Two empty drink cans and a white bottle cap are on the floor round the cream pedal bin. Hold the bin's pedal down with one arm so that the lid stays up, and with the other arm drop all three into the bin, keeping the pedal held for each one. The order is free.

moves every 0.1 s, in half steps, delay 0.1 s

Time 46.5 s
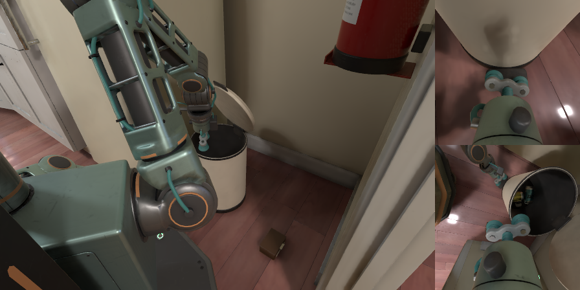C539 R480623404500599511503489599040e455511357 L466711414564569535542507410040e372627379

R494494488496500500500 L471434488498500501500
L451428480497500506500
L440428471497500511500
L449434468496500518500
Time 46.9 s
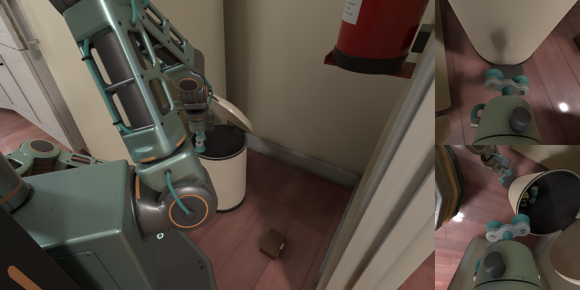C539 R478622401499600508503492600040e453510353 L458696411562571534542507410040e363616384

L468444469496498527500
L493464481495498530500
L511482494494498528500
L513492500496498518500
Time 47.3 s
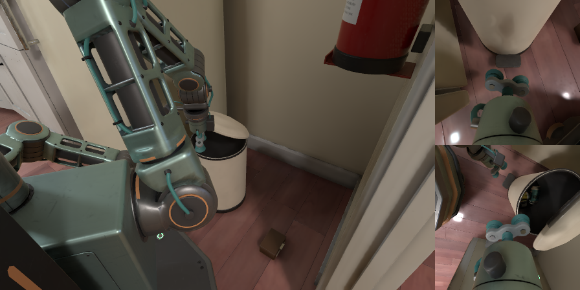C539 R478622401499600508503492600040e453510353 L453687406548582532541511410040e362601387

hold
hold
hold
hold
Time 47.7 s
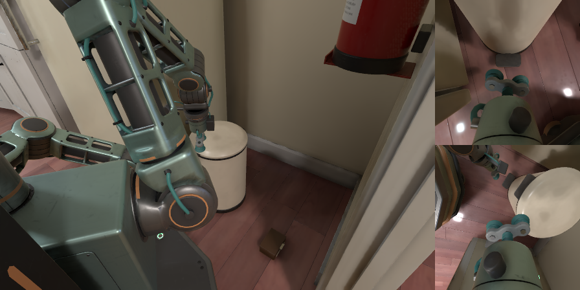C539 R478622401499600508503492600040e453510353 L454686406543584532541513410040e367599387

hold
hold
R499498498
hold
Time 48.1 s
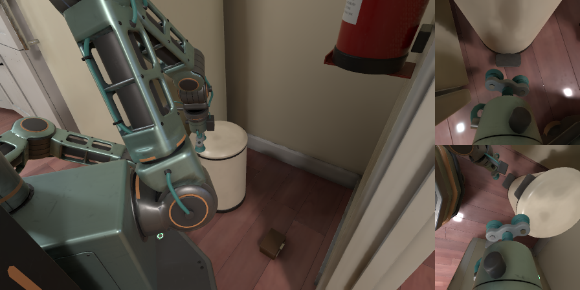C539 R478622401499600508503492600040e453510353 L454686406543584532541513410040e367599387

hold
hold
R507504514503510501500
R516506530505520502500
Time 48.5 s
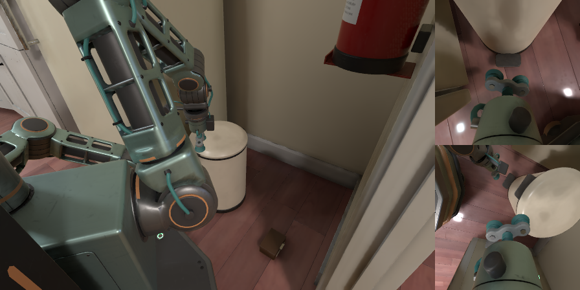C539 R478622401499600508504492600040e453509352 L454686406543584532541513410040e367599387

R521506541510528502500e509508529
R522500543512532501500e507508526
R523498544513534502500e511506521
R525496543512536505500e516504521
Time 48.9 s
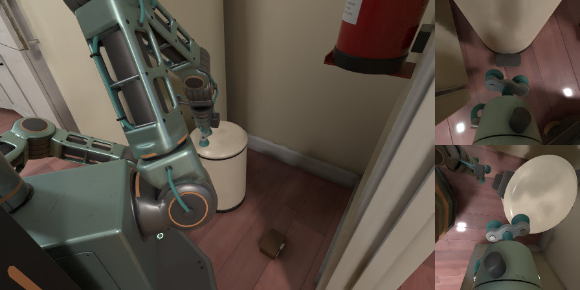C539 R483623409501599515524485596040e455511358 L454686406543584532541513410040e367599387

R525496543512536505500e517504520
R524496542512534505500
R522498538511530503500
R518498531509524504500
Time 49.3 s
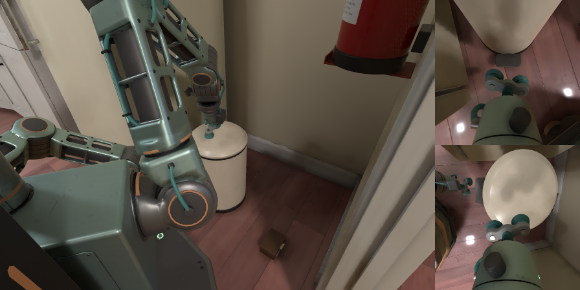C539 R488622418502597523548479585040e459512362 L454686406543584532541513410040e367599387

R511498517505514502500
R504498507
hold
hold
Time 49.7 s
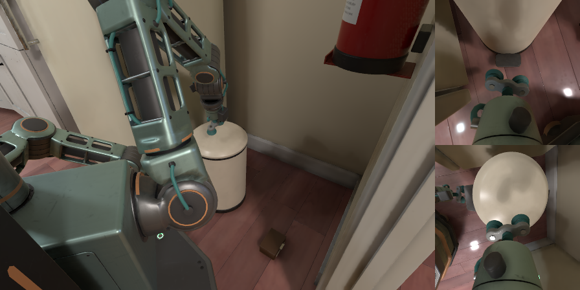C539 R490622422503597525556477580040e461512364 L454686406543584532541513410040e367599387

R498520501
R498540505
R497548508
R497544508500500500460
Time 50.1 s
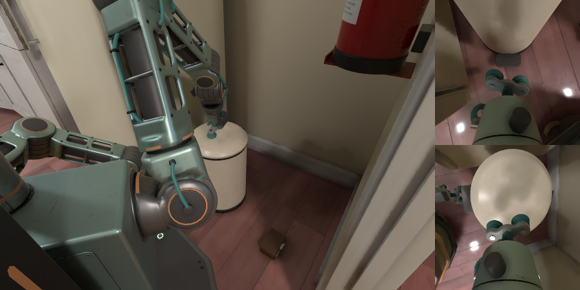C539 R490627423503597525556477580040e461514368 L454686406543584532541513410040e367599387

R497536506
R499530507
R501524506
R500522504
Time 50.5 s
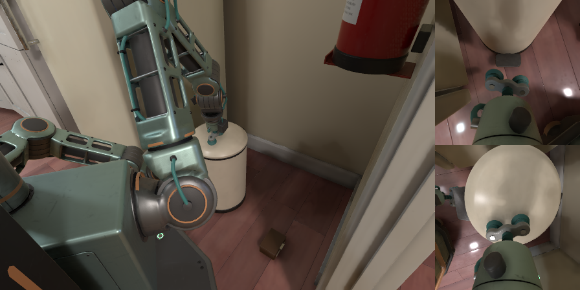C539 R489634424503597525556478580000e462518375 L454686406543584532541513410040e367599387

R499514503
hold
hold
R512506510
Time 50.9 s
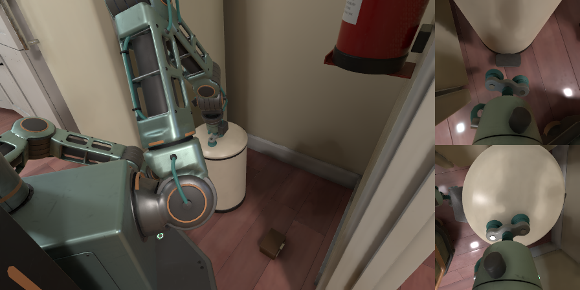C539 R489636424503597524556479580000e463520377 L454686406543584532541513410040e368599387

R524504517
R543504527
R553502533
R566502540504504500500e542516528
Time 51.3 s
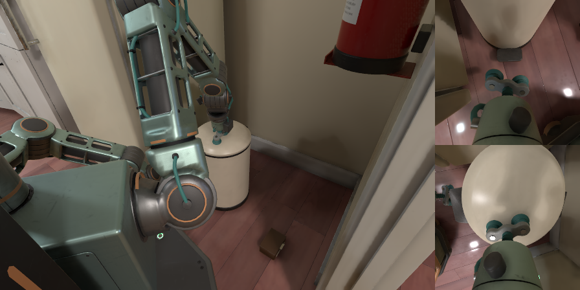C539 R495636428502597523555479581000e466520379 L454686406543584532541513410040e367599387

R576502546
R582502550
R582502550
R585502550504504495500
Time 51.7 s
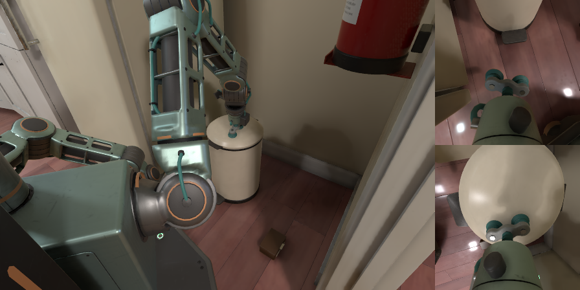C539 R509636437501597524556480580000e477524385 L454686406543584532541513410040e368599387

R584502549
R581502548504504498500
R578500545504504498500
R568500539
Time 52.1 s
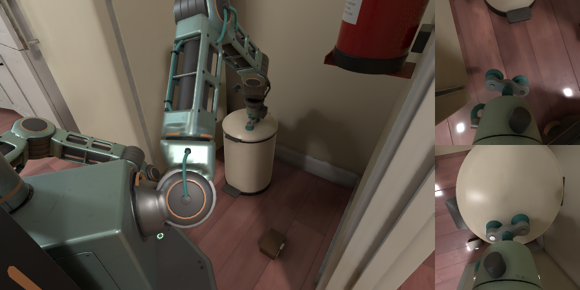C539 R528636448501597524557480579000e493531390 L454686406543584532541513410040e367599387

R556500534503504496500
R542500523
R530500518
R518500509
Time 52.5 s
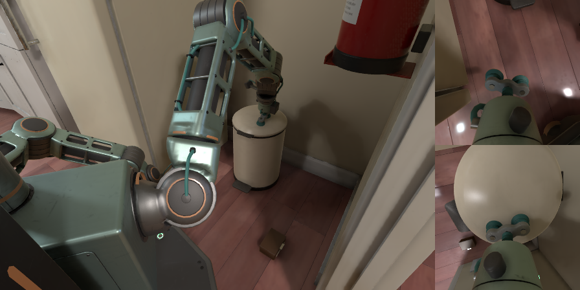C539 R536636453502597524558480579000e499535392 L454686406543584532541513410040e367599387

R509500504504504495530
hold
R503500501503502496500
Re488502504
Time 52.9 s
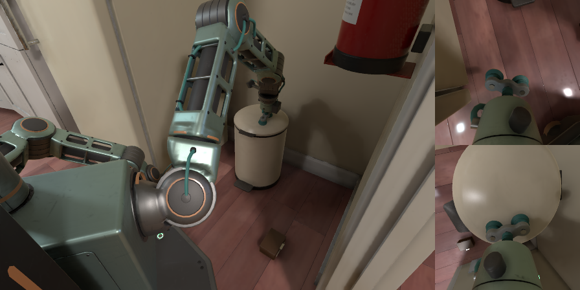C539 R537636454503597525558478578040e500535392 L454686406543584532541513410040e367599387

hold
R500500500
hold
hold
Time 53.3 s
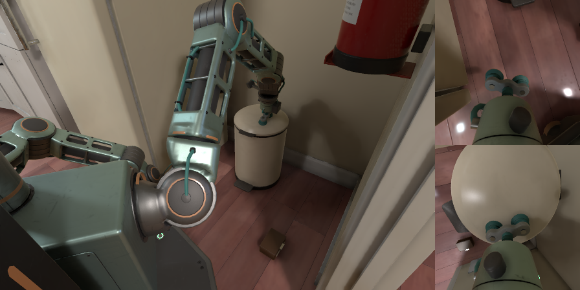C539 R537636454504597525558477578040e498535393 L454686406543584532541513410040e367599387

R499476498
R498450496502500499500
R492426484503500494500
R486420473506502490500
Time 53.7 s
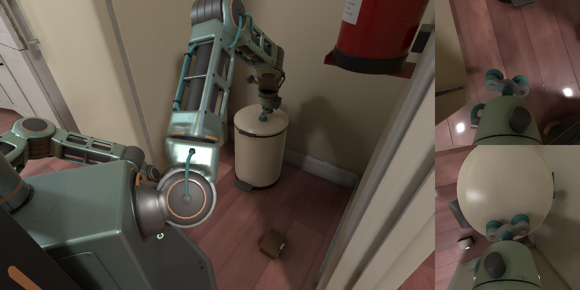C539 R537630453504596526558476578040e498533391 L454686406543584532541513410040e367599387

R485424467506502490500
R487442471505502493500
R491468482
R496488493
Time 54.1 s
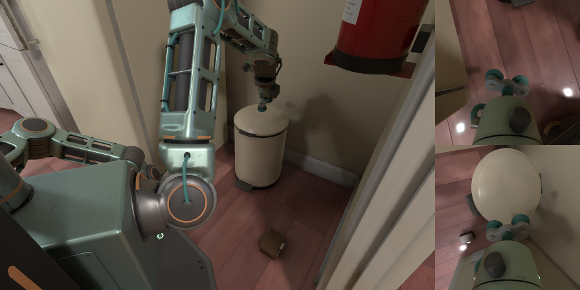C539 R534615447511595531557469576040e488521380 L454686406543584532541513410040e367599387

hold
hold
hold
hold
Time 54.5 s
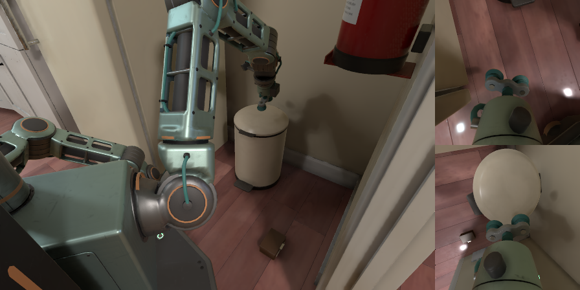C539 R534615447511595530557469576040e488521380 L454686406543584532541513410040e367599387

hold
hold
hold
hold
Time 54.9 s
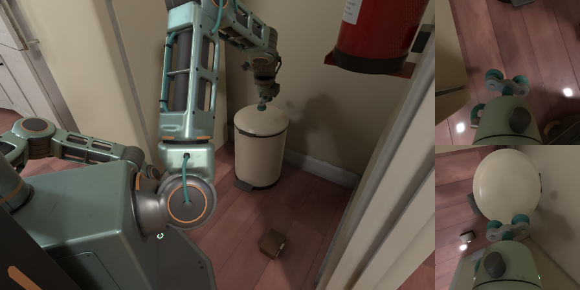C539 R534615447511595530557469576040e488521380 L454686406543584532541513410040e367599387

hold
hold
hold
R500498500
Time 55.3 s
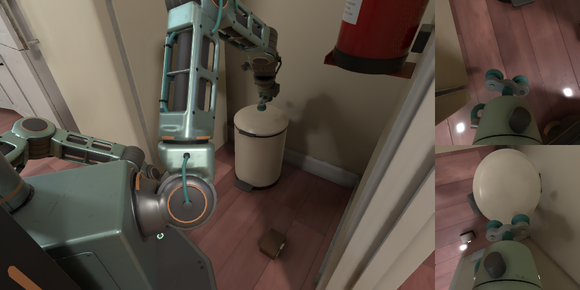C539 R534615447511595530557469576040e488521380 L454686406543584532541513410040e367599387

hold
hold
hold
hold
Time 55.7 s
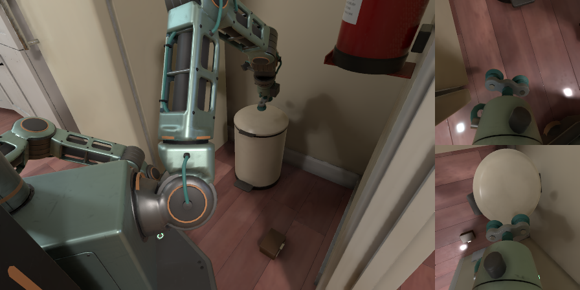C539 R534615447511595530557469576040e488521380 L454686406543584532541513410040e367599387

done
